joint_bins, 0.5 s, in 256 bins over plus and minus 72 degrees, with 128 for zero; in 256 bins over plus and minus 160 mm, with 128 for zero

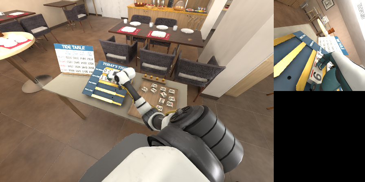R joints 22 13 97 27 -62 -39, 605 -269 120, 42 -13 -90, 78 57 27, 50, tips 15 14 124, 24 79 125, 6 79 125, -10 40 66, -22 39 59. Torso joints 359. Base. Head -40 50. Camera 65 -53 674, 47 -41 -78, -64 -77 2

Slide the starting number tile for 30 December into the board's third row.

128 129 137 129 120 131 133 128 128 128 128 128 128 128 128 128 128 128 128 128 128 128 128 128 128 128 128 128
